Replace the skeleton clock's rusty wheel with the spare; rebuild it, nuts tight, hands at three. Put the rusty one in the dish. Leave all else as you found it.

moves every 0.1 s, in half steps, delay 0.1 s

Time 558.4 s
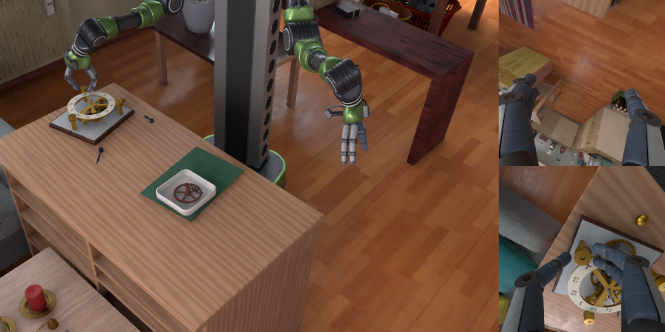C542 R363798683502600500600498508029t500476646i512523647m488523646e436741750 L589755550515588454549533580126t500575645i512426647m488426647e553718644

R498498501498434501500t500501500i500499500
Rt500504498i500497499m500497499
R499500504t500510496i500493497m500493498
Rt500516493i500488495m500489496
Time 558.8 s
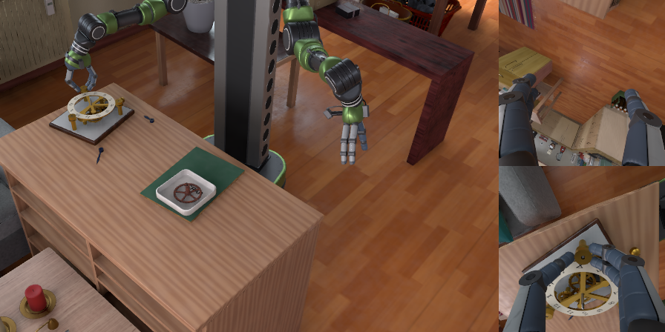C542 R363798683501600500585499553021t500480646i512519647m488519647e439741753 L589755550515588454549533580126t500575645i512426647m488426647e553718643

R500500502500500500500i500488495m500489496
Rt500516494i500487496m500489496
Rt500515494
R501498504500516500500
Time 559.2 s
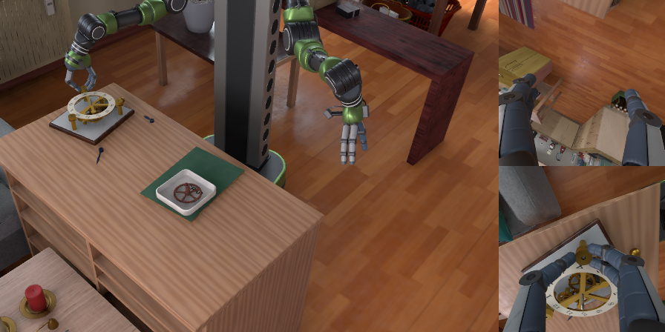C542 R363798683501600500584499554016t500483644i512517646m488516646e439741753 L589755550515588454549533580126t500575645i512426647m488426647e553718643

R501498504500554500500
R501498504500592500500
R501498504500620500500
R499498504500624502500i500490496
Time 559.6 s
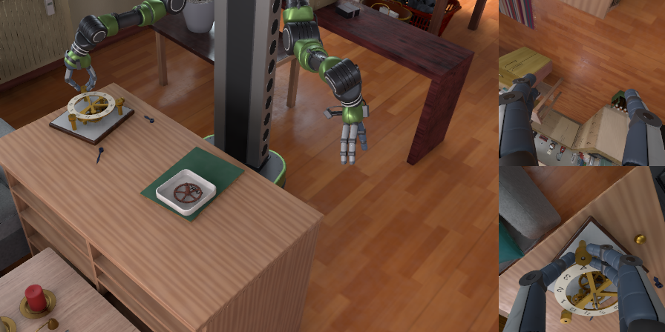C542 R363798683501600500595499530016t500483644i512515646m488517646e438741752 L589755550515588454549533580126t500575645i512426647m488426647e553718643

R498498501500602502500i500494498m500487496
R498498500501574502500
R500500500500478500500
R500500500m500485495
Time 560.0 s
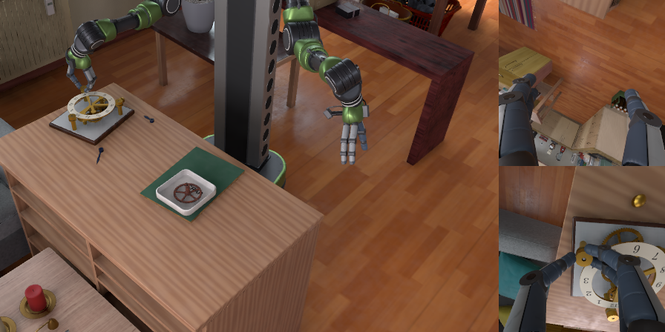C542 R363798684501600499594499466014t500484644i512512645m488518646e433740746 L589755550515588454549533580126t500575645i512426647m488426647e553718643

hold
hold
hold
R500500502500518500500t500513495i500495498m500487495
